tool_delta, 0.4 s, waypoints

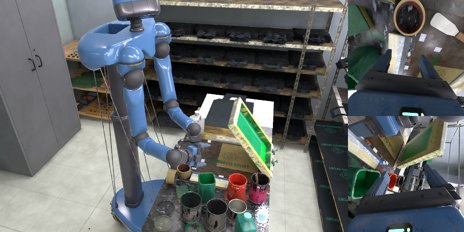R 143 982 1177, 74 39 55, 21 -91 36, 94. L 110 1134 1304, 8 100 -2, 29 0 96, 74. Base. Camera 1255, -1 53 85, 100 2 0

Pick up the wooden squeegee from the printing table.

R500500500 L515465571500510503500 B500500500
